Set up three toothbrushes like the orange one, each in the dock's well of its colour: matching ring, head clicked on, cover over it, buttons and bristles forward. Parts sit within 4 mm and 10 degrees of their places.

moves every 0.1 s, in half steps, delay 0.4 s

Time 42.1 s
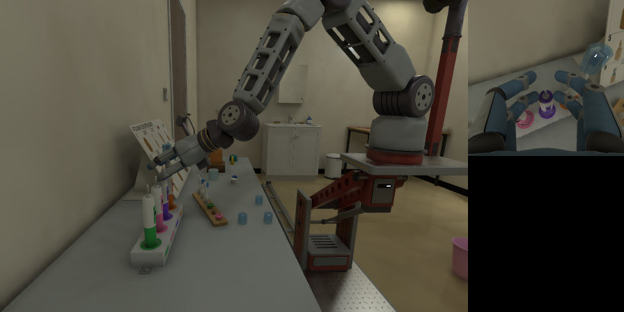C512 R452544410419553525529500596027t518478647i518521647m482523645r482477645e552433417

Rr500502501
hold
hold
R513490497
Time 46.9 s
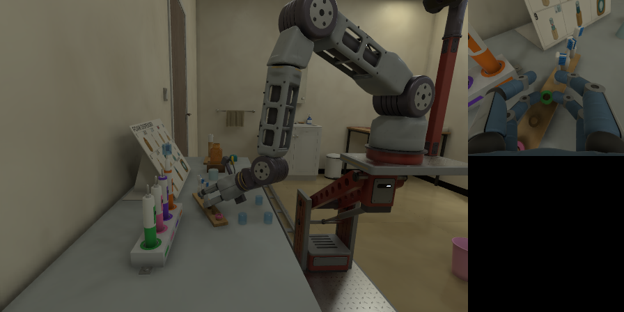C512 R481573439431552551560500580027t518478647i518521647m482516645r482485645e544447415

R475442411500472500500
R476444408500470500500
R476446408500470500500
R474444410500470500500
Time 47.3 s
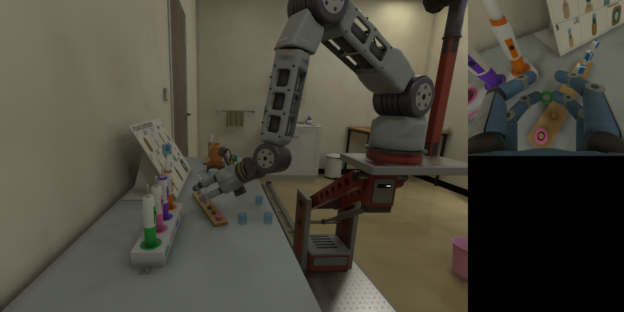C512 R478563425424552540547500588027t518478647i518521647m482516645r482485645e550439412

R473444408500468500500
R473446408498468501500
R474448410498470501500
R475454417500472500500
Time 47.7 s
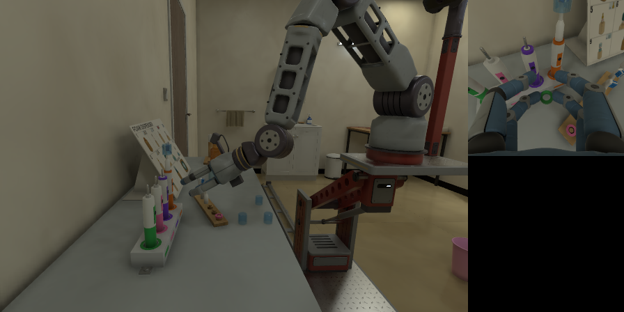C512 R472552406418552524528500596027t518478647i518521647m482516645r482485645e557432410

R477458426500476500500
R479472444500480500500
R485484463500486500500
R490494482
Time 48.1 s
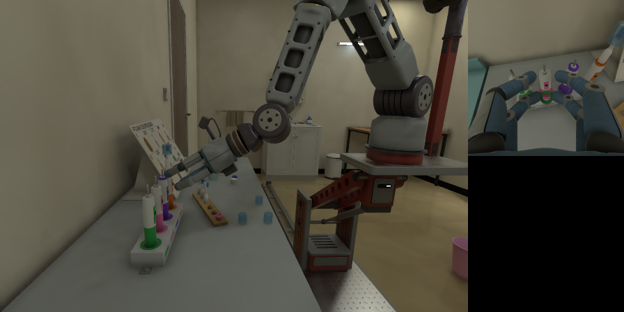C512 R467541387415552506507500600027t518478647i518521647m482516645r482485645e561427409

hold
hold
hold
R487500500
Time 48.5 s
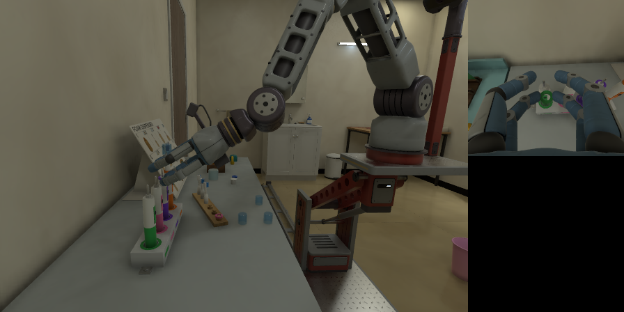C512 R463536377415552496495500600027t518478647i518521647m482516645r482485645e562426409

R472498500
R462500501
R463502500
R472510500
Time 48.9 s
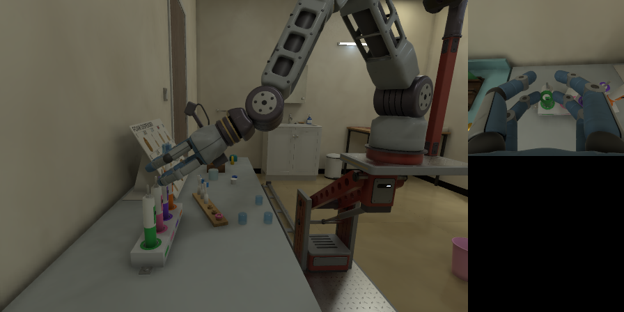C512 R462536376414552496495500600027t518478647i518521647m482516645r482485645e562427409

R482520500
R492526499
R497524500
R500522500
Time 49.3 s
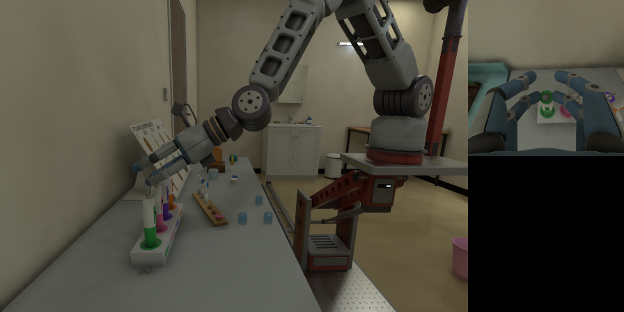C512 R455537376415552496495500600027t518478647i518521647m482516645r482485645e559430409

R500520500
R500518500
R500514500
R500508500
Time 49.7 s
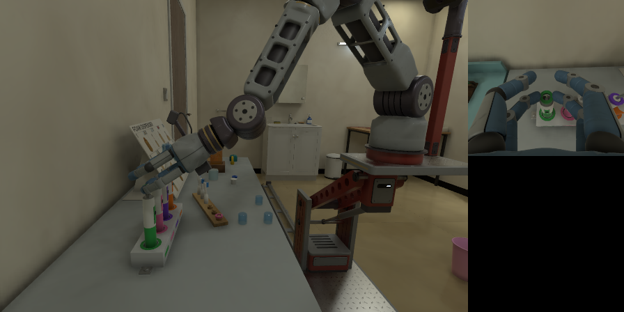C512 R454542376415552496495500600027t518478647i518521647m482516645r482485645e556434408

hold
hold
hold
Rm500500499r500500499
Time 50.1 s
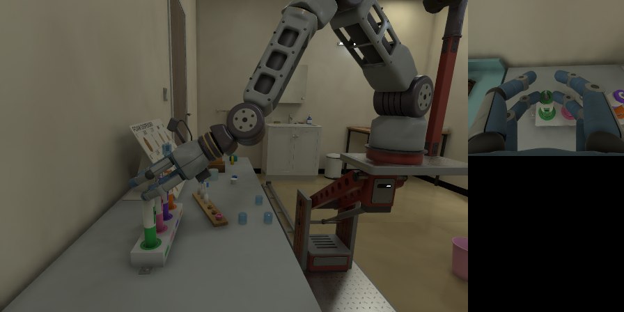C512 R453544376414552496495500600027t518478647i518521647m482516645r482485645e555435408

Rm500510499r500491499
Rm500509498r500492498
Rm500510499r500492498
Rm500504501r500494501
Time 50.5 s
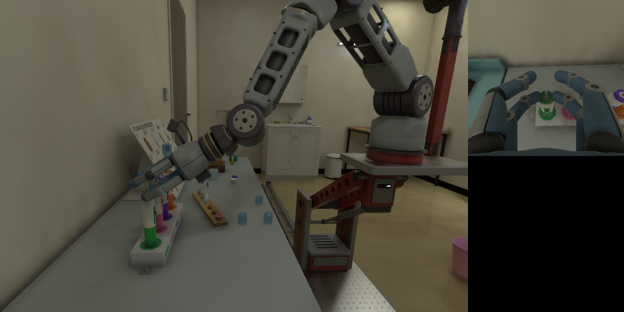C512 R454544376415552496495500600027t518478647i518521647m482517645r482484645e555436408

Rm500500503r500498503
Rm500498503r500500503
Rr500502502
Rm500498501
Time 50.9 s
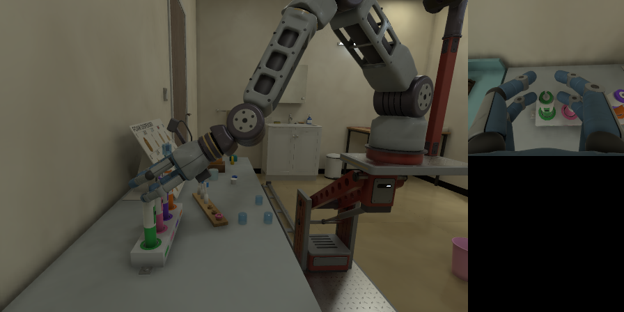C512 R454544376414552496495500600027t518478647i518521647m482527644r482475643e555436408

hold
hold
R514494501
R529488507
R545492520
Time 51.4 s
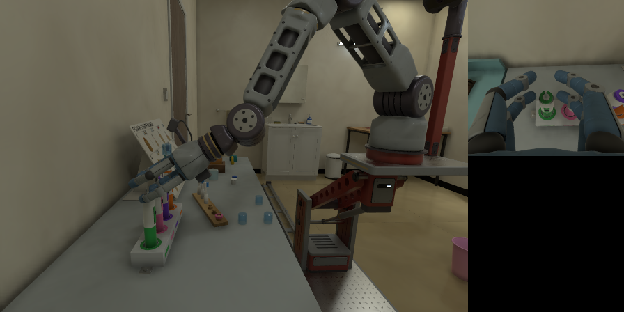C512 R454544376414552496495500600027t518478647i518521647m482525647r482475646e555436408

R554506536499502498500
R560520554500504497500
R561534567500504497500
R559544573500504497500
R557548575500504497500
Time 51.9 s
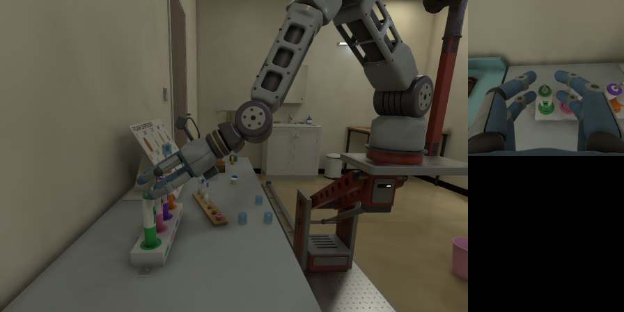C512 R460543379414552496495500600027t518478647i518521647m482525647r482476646e558431409

R556550576500506497500
R554552577500506497500
R551554577500506497500
R550552575
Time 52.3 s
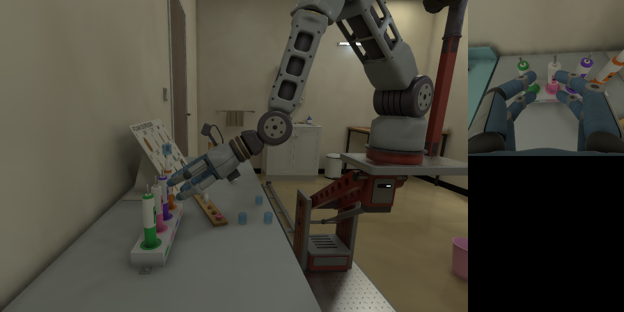C512 R472550392415553498497501600027t518478647i518521647m482525647r482476646e557430412

R544550568503504497500
R537544557502504499500
R526536544500504497500
R516528528
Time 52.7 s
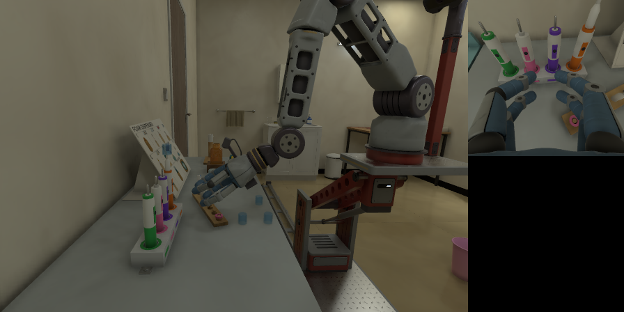C512 R484560408416555500501501600027t518478647i518521647m482525647r482476646e552434416

R507516515
hold
hold
hold
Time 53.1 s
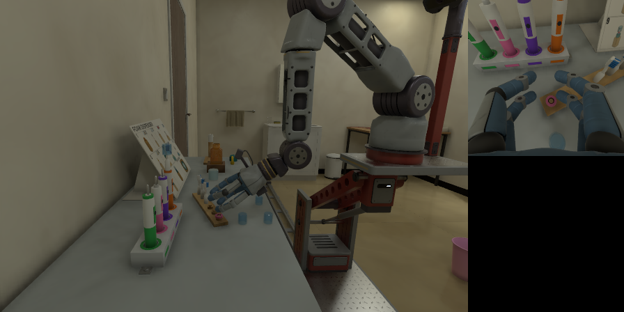C512 R490568418417556502503500600027t518478647i518521647m482525647r482476646e547439419

R496512498
R490526498
R490534498
R494528499
R497518500
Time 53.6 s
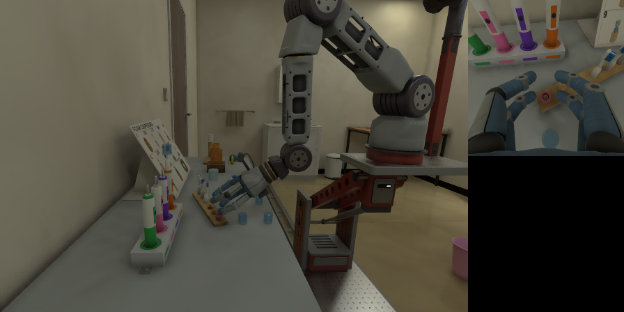C512 R491570419417556503503500600027t518478647i518521647m482525647r482476646e546441419

hold
hold
hold
Rm500489500r500511500
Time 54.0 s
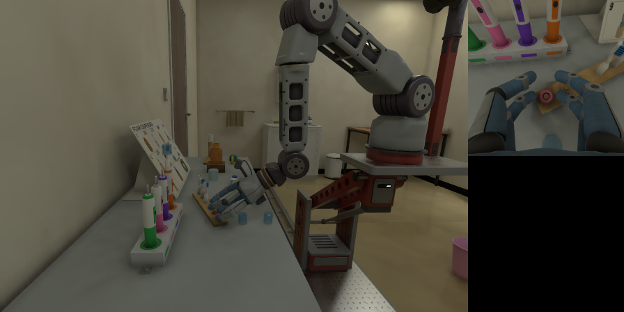C512 R489576419417556503503500600027t518478647i518521647m482525647r482476646e543446419

Rm500482494r500518494
Rm500482494r500518494
Rm500482493r500517493
Rm500483492r500517492
hold
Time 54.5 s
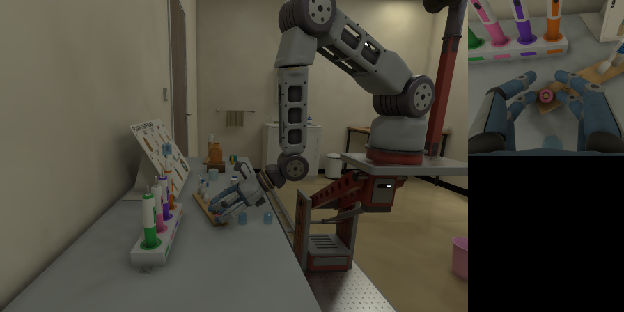C512 R489576419417556503503500600027t518478647i518521647m482519647r482481646e543446419

hold
Rm500483493r500517493
hold
hold
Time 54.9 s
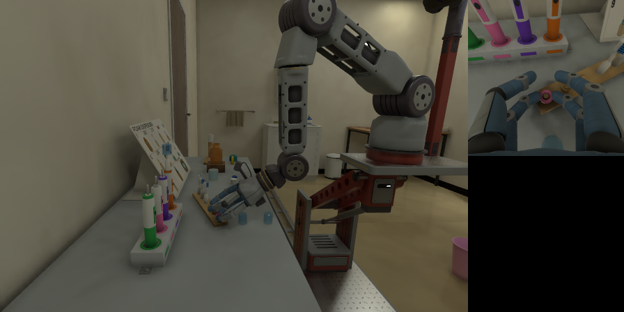C512 R489576419417556503503500600027t518478647i518521647m482516645r482484645e543446419

R500484500
R499466498
R488444489
R475430476500498500500
R461422462500496500500
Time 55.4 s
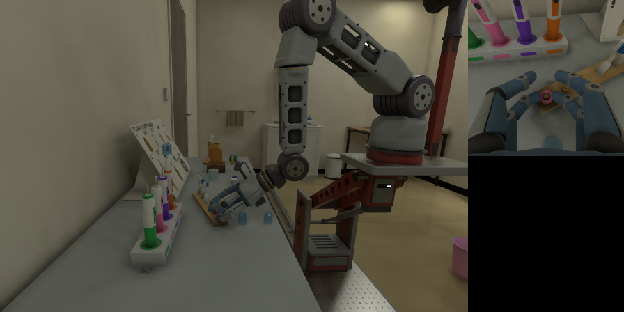C512 R489575419417556503503500600027t518478647i518521647m482516645r482484644e543446419

R452422454500496500500
R445424447500494500500
R441426445500494500500
R440428443500494500500
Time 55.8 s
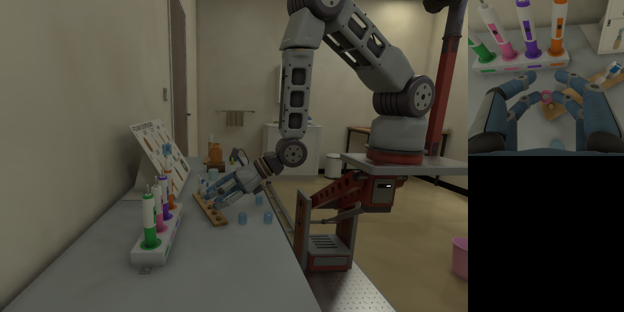C512 R485562415417556502502500600027t518478647i518521647m482516645r482484644e550434420

R440432443500494500500
R444440448500494500500
R450450453
R461464465498496501500
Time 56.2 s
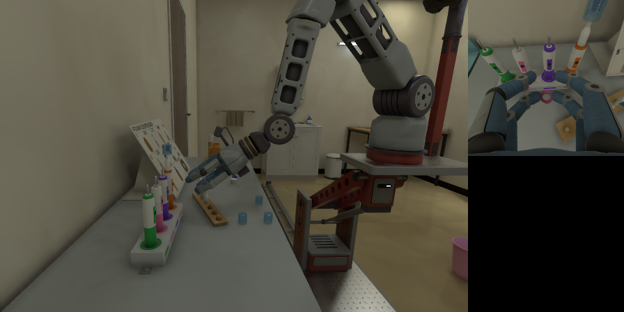C512 R473548404417556499498500600027t518478647i518521647m482516645r482484644e558425420

R472480476
R484494490
hold
hold
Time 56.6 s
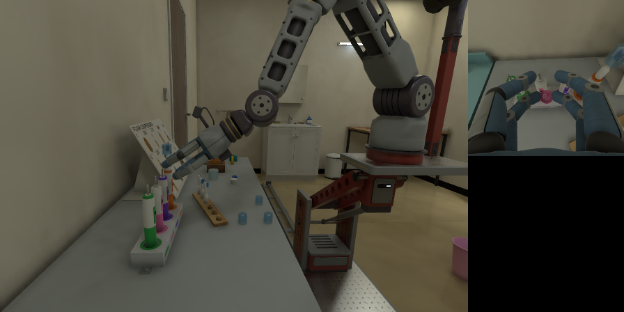C512 R463537394417556496495500600027t518478647i518521647m482516645r482484644e560422419

hold
R487498500
R473498499
R463500497
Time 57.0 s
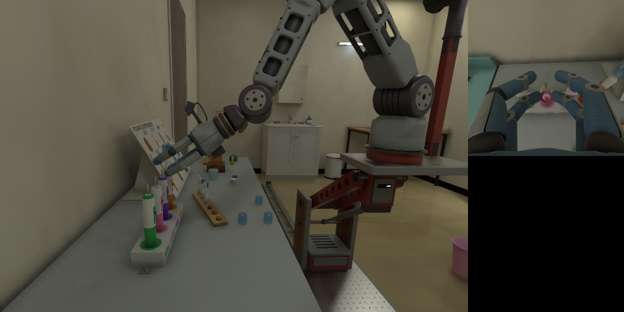C512 R461536393417556496495500600027t518478647i518521647m482516645r482484644e560423419

R465504495
R475512498
R486520499
R494526499
R497526500
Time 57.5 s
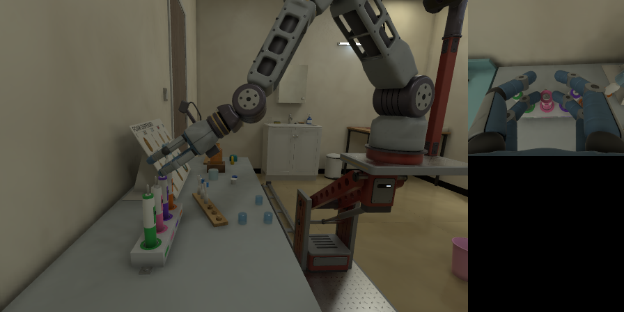C512 R455536393417556496495500600027t518478647i518521647m482516645r482484644e558425419

R500522500
R500520500
R500516500
R500512500
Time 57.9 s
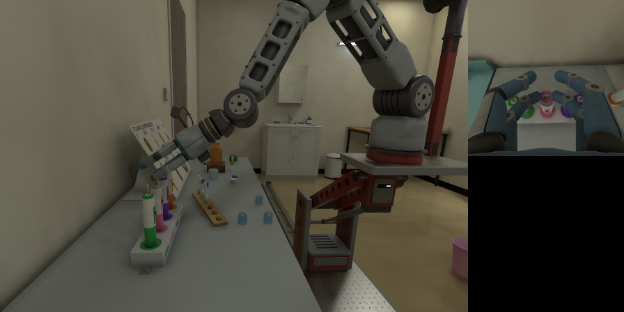C512 R453540392417556496495500600027t518478647i518521647m482516645r482484644e555429418

hold
R500504500
hold
hold
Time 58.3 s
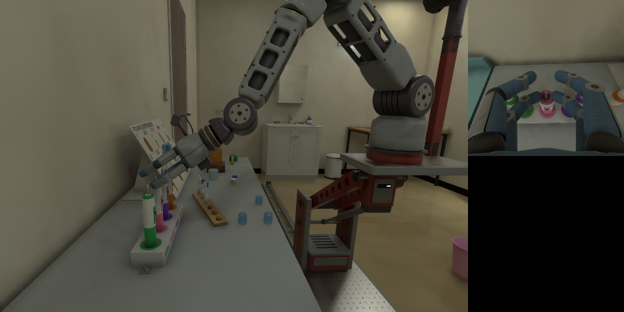C512 R453544392417556496495500600027t518478647i518521647m482516645r482484644e553431418

Rm500511500r500490499
Rm500509499r500492498
Rm500509498r500492498
Rm500506500r500492501
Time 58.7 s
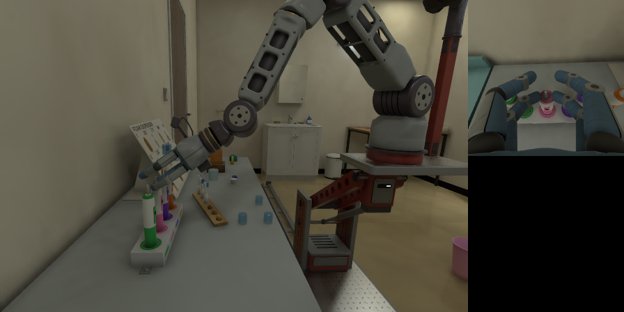C512 R453545392417556496495500600027t518478647i518521647m482516645r482484644e553432417

Rm500502502r500497503
Rm500499502r500500503
Rm500498502r500502502
hold
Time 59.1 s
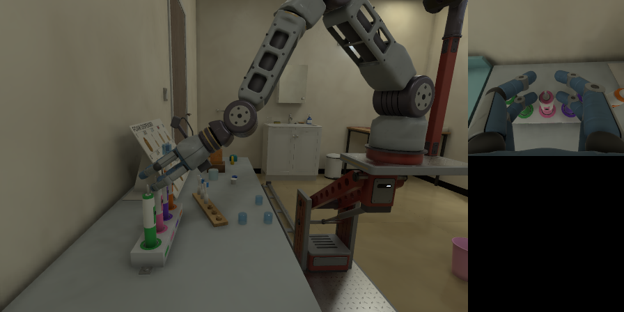C512 R453545393417556496495500600027t518478647i518521647m482525644r482476643e553432417

Rr500501501
hold
hold
R511492501503498497500
R521480503505494493500
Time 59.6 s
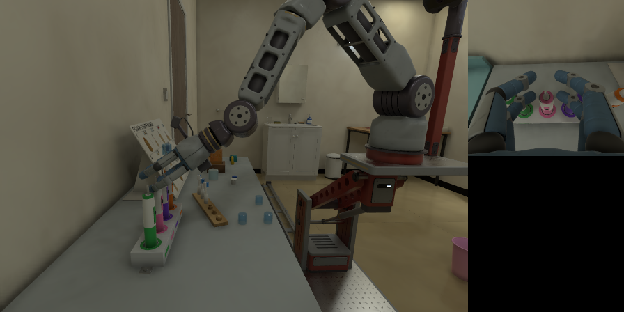C512 R453545392417556496495500600027t518478647i518521647m482525647r482475647e553432417

R529460507508490488500
R532448513510486484500
R532436523512480480500
R529434535512476477500
R527436548511474475500
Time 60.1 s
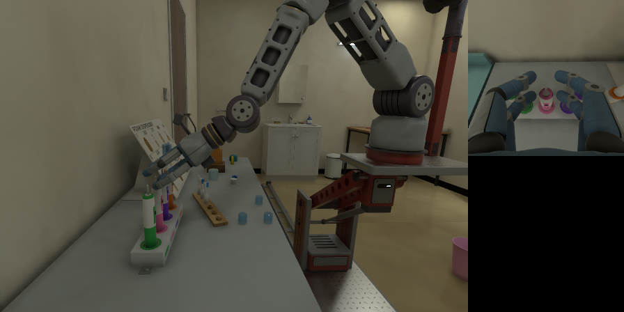C512 R456541393420559494491497600027t518478647i518521647m482525647r482475647e556427419

R523446556508474478500
R514462554505478481500
R509478545501482486500
R506486539499484490500
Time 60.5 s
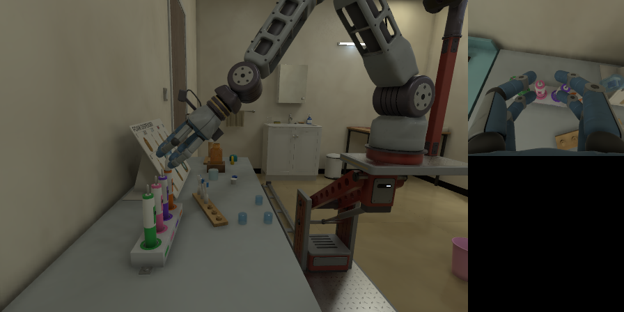C512 R463529399431571488475492597027t518478647i518521647m482525647r482475647e566414429

R506486539499484490500
R506488557498480488500
R507492580497472484500
R507498599494468484500
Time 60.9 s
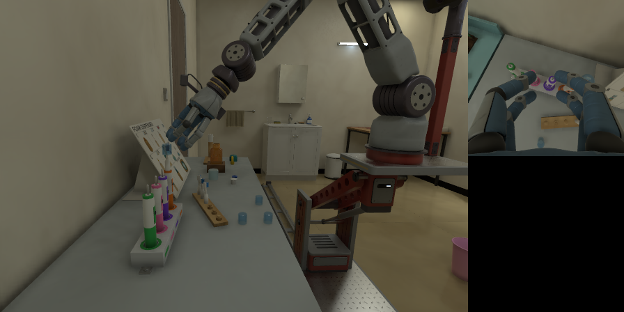C512 R466523408441579481461494592027t518478647i518521647m482525647r482476647e569409437

R505508603492466484500
R503520604490466485500
R502528605488466489500
R501536601487466490500
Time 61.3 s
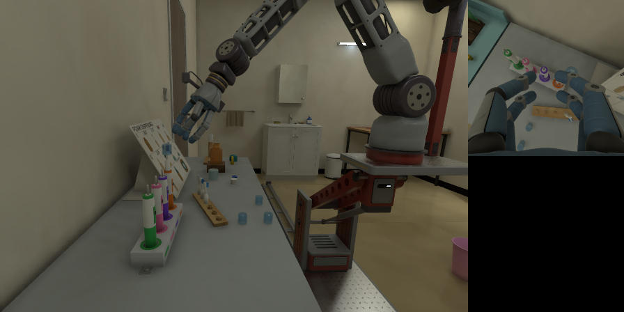C512 R467521423453583469445500584027t518478647i518521647m482525647r482476647e569408448

R501544598484466493500
R499552592483466496500
R498556588482466500500
R497560581481466503500
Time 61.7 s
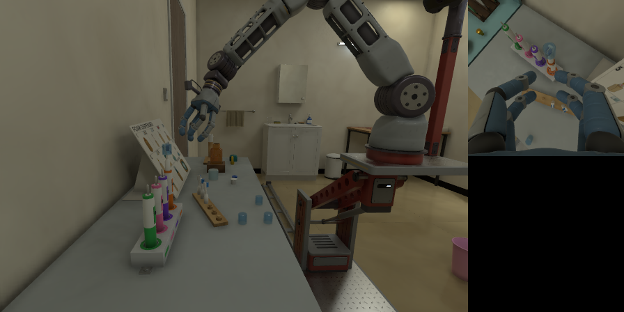C512 R469526443470583453428512568027t518478647i518521647m482525647r482476647e561415463

R498562575483468504500
R497564565482468507500
R498566557482468510500
R497566549482468513500
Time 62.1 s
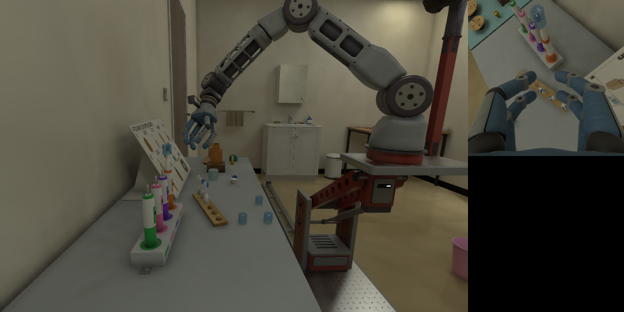C512 R469537461484576437414520546027t518478647i518521647m482525647r482476647e550431478

R498564541483470514500
R497560531483470517500
R499556524483472517500
R497546515484474518500
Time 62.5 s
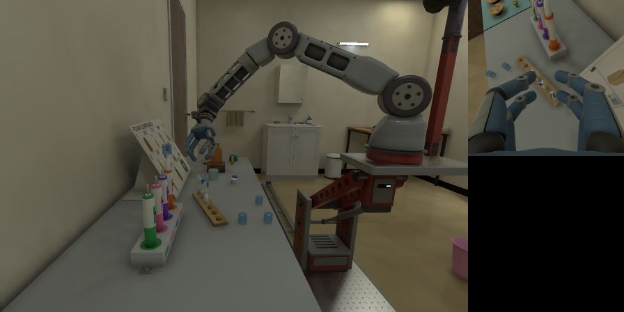C512 R469550472495567426405519523027t518478647i518521647m482525647r482476647e542451490

R499536508486476517500
R500522503489482515500
R500514500491488511500
R499504498495494507500
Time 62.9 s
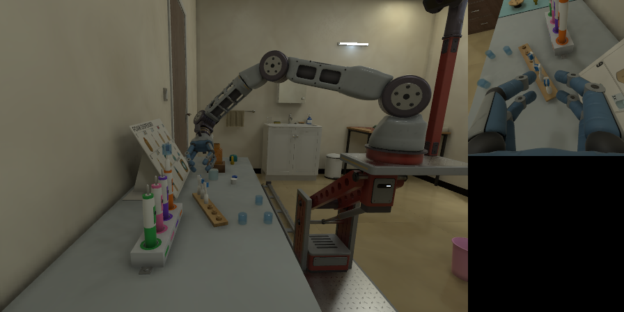C512 R468561477504558418400509502027t518478647i518521647m482525647r482476647e538471496

hold
hold
hold
R501508489t500503500i500498500m500498500r500503500
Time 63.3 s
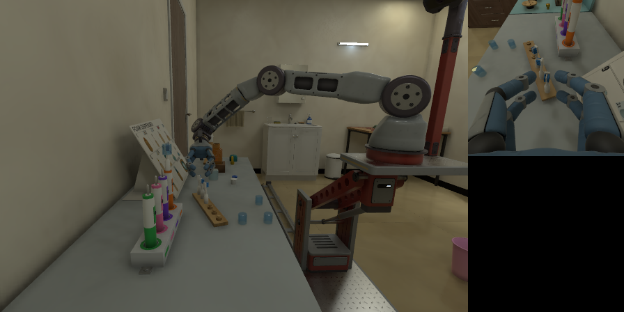C512 R468564477507553415400500492027t518478647i518521647m482525647r482476647e537480498

R501516476t500506500i500495500m500495500r500505500
R502520465r500505500
R502518462i500496500m500495500r500505500
R502516465m500495500r500505500
R503512472t500503499i500497499m500497499r500503499
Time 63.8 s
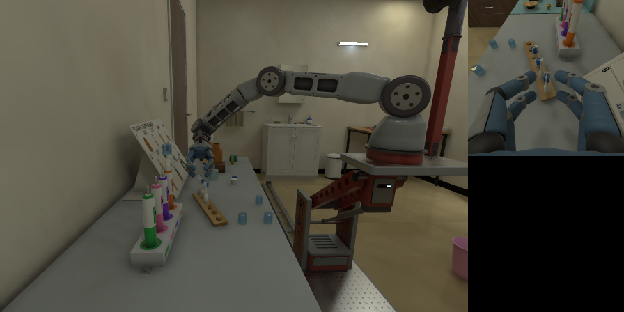C512 R468565476507553415400500492025t518480647i518520647m482524647r482477647e536480496

R501506486t500500499i500499500m500497500r500502500
R501502494t500499500
Ri500501500
hold
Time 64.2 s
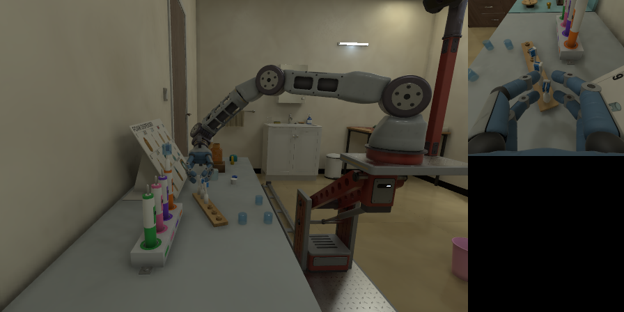C512 R469568469507553415400500491016t518484647i518516647m482518647r482483647e535479493

hold
Rm500482492r500518492
hold
Rm500483492r500517492
Rm500483491r500517491
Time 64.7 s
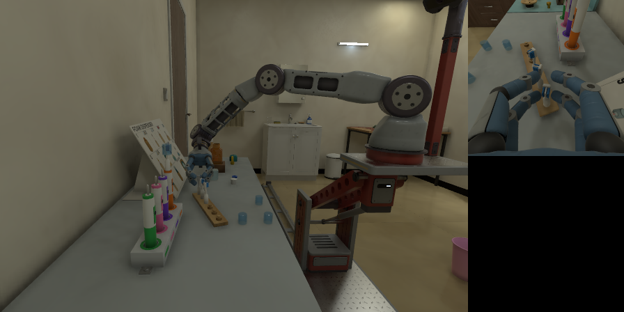C512 R469569468507553416400500492016t518484647i518516646m482516647r482484647e535479493

hold
Rm500484491
hold
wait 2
R500482500
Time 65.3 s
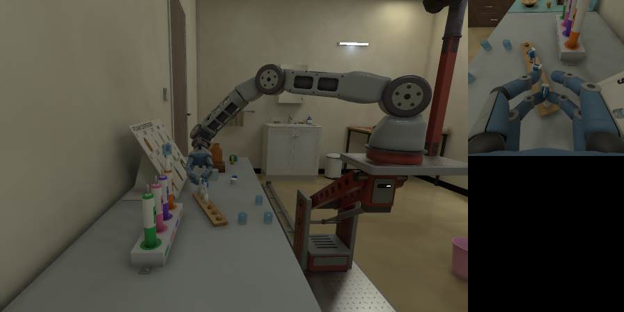C512 R469569468507553416400500492016t518484647i518516646m482508643r482492643e535479493

R500466500502500499500
R502456499506506495500
R505458496511514488500
R509450489517520483500
R512444483523522481500
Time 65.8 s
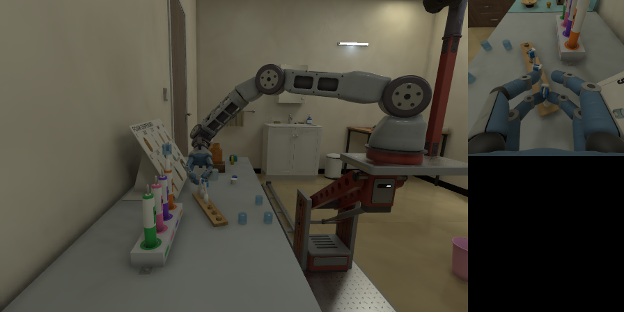C512 R469567468507553416400500492016t518484647i518516646m482507643r482492643e535476493

R512438474526524481500
R513438466527526483500
R513440453527526485500
R511440441528526490500
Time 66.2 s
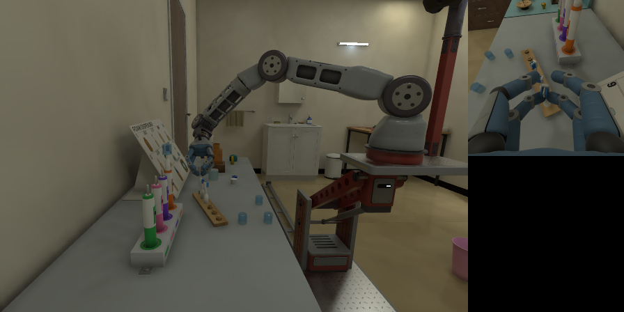C512 R470558466504560420400509502016t518484647i518516646m482507643r482492643e538459489

R508442431528526493500
R504442421529528497500
R502448412527530501500
R499448402525530505500
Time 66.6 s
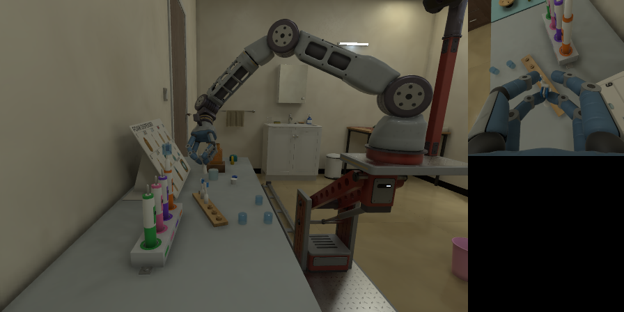C512 R473546459498574432404518523016t518484647i518516646m482507643r482492643e545438479

R495452395522530508500
R491456390519530513500
R490464388514532517500
R487468388511532519500
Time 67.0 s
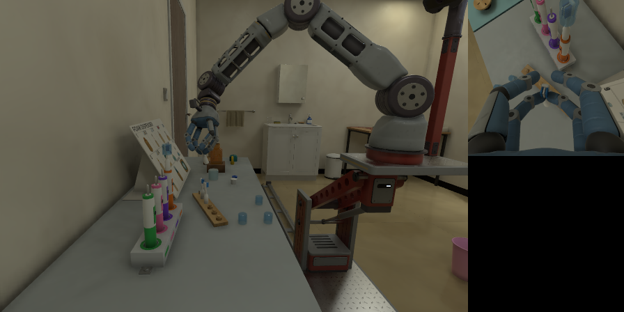C512 R473535443487585449411513545016t518484647i518516646m482507643r482492643e555420463

R483474386505530522500
R479478387501530523500
R476484393494532524500
R475490398491530523500
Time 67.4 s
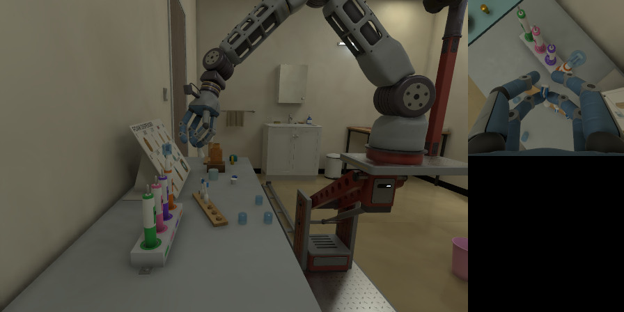C512 R471527422469589465423498563016t518484647i518516646m482507643r482492643e564411447

R475498414488526523500
R477500426488524520500
R477504438485524520500
R474506438483522520500
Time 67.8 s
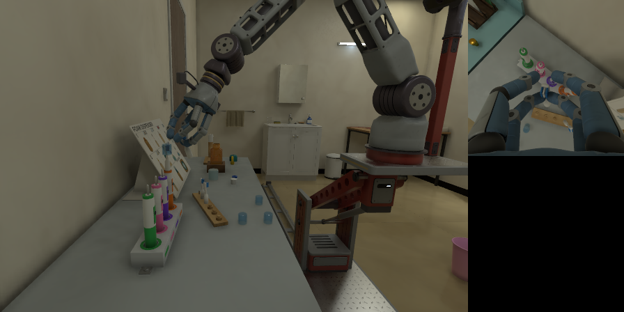C512 R466522400449582474439488579016t518484647i518516646m482507643r482492643e568411434

R472510445480520519500
R474514454477520519500
R477516467479520518500
R482516479482516515500
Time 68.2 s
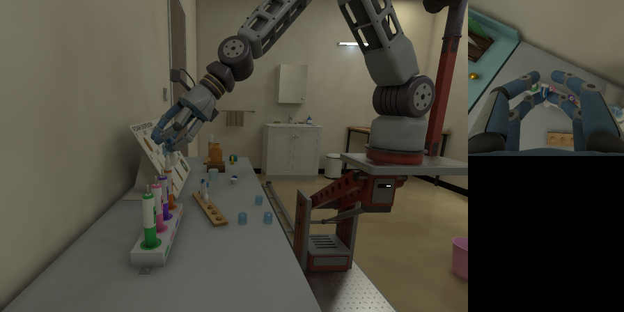C512 R460523385434571478456487589016t518484647i518516646m482507643r482492643e566415425

R487514487483512511500
R493510495488510507500
R497506500493506504500
R500502500497502503500
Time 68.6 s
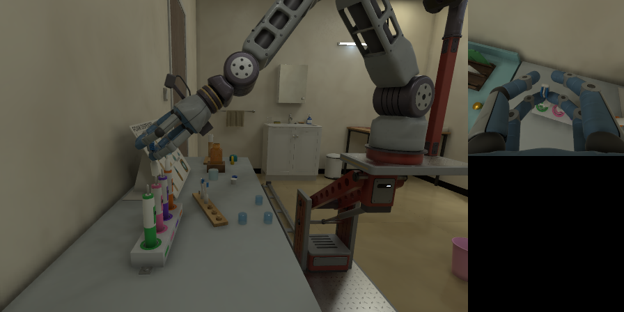C512 R455525377422559478470496595016t518484647i518516646m482507643r482492643e562421419

hold
R500500500
hold
hold
